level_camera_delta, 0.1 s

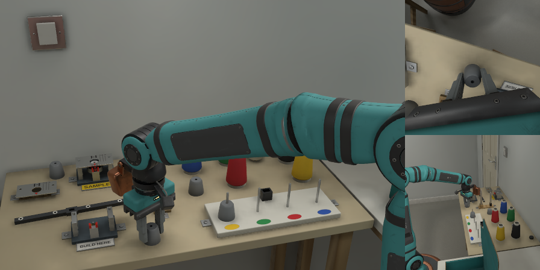R -109 710 865, 0 100 0, -71 0 -71, 37. Camera 734, 1 47 88, 100 -1 0

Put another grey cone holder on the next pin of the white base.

R500496500500500500493
